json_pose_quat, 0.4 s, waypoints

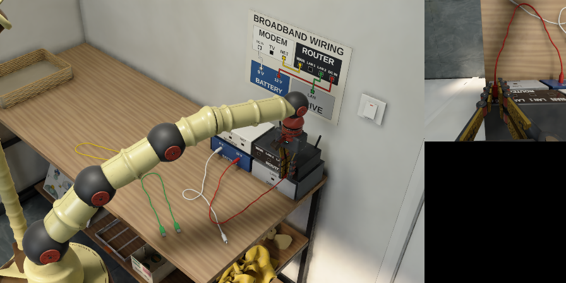R 827 -37 130, 1 -1 -100, -34 94 -1, 11. Camera 24 -1048 1277, 36 69 -62, 89 -45 0
{"arm": {"position": [0.827, -0.037, 0.130], "rotation": [0.003, -0.175, 0.985, -0.004], "gripper": 0.011}}

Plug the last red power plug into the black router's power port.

{"arm": {"position": [0.826, -0.036, 0.131], "rotation": [0.003, -0.176, 0.984, -0.003], "gripper": 0.025}}
